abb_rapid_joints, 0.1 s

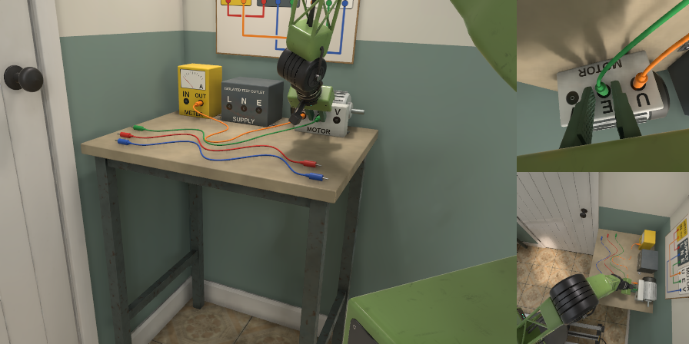R joints 5 48 109 62 -34 -27, 945 -192 50, 51 -54 -66, 72 69 0, 24. Torso joints 653. Base. Camera -90 436 336, 86 -37 -35, -39 -92 3
MoveAbsJ [4.5,48.2,109.5,62.5,-34.4,-27.1], vmax, fine, tool0;
g_MoveTo 24.3;
Set_torso [653.0];
Set_base [0.0,0.0,0.0];

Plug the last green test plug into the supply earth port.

MoveAbsJ [4.5,47.8,109.6,62.8,-34.4,-27.4], vmax, fine, tool0;
Set_base [0.2,-0.2,0.0];
